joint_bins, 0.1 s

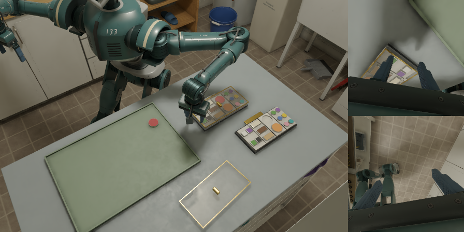R joints 49 82 -22 125 -78 116 -137, 310 -367 170, 0 0 -100, 0 -100 0, 110. L joints 78 119 -80 132 97 -97 15, 175 461 71, -20 0 -98, 3 -100 0, 54. Torso joints 338. Base. Camera 812 702 958, -54 -28 -79, -47 88 0

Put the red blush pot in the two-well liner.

127 129 128 128 128 127 128 255 132 109 127 133 133 125 161 126 129 128 128 128
